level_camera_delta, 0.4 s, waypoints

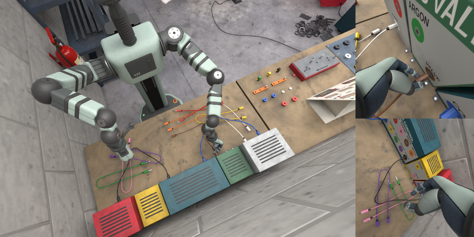R -299 775 133, -34 90 28, 44 41 -79, 11, tips 12 23 104, 13 57 105, 5 36 62, -8 34 55. L 148 1030 161, -18 73 -66, -83 -47 -30, 4, tips 14 -28 104, 13 -51 105, 6 -38 52, -9 -37 46. Base. Camera 1092, -7 93 35, 100 8 0

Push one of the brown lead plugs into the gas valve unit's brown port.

R501500499501500500500t500500500i500501500m500500500r500500500 L501498492499499500496t504475489i505524487m500501501r500500500 B500500500
